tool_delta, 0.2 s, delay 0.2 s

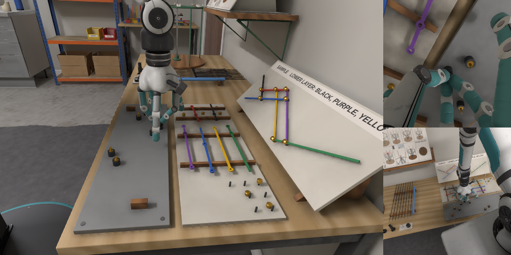R -75 286 546, 0 100 0, -95 0 30, 1, tips 0 -7 145, 89 -29 145, 6 7 145, -5 6 145, -89 -29 145. Camera 320, 2 49 87, 100 -4 0

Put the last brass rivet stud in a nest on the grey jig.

R500501505500500500499t500502499i500500500m498496497r501498499l500500500
